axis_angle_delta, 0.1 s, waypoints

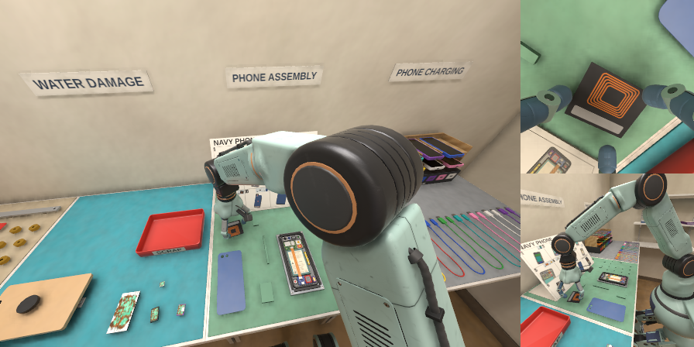R 442 238 34, -1 0 -100, -17 98 0, 69, tips 0 -43 147, 37 21 147, -37 21 147. Base. Camera 64 196 576, 76 -12 -64, -16 -99 0

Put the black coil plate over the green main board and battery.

position: 0.0 0.0 0.0; rotation: 0.34 -0.48 -0.80 0.2; gripper: 6.9; thumb: 0.0 0.0 0.0; index: 0.0 0.0 0.0; middle: 0.0 -0.1 0.0
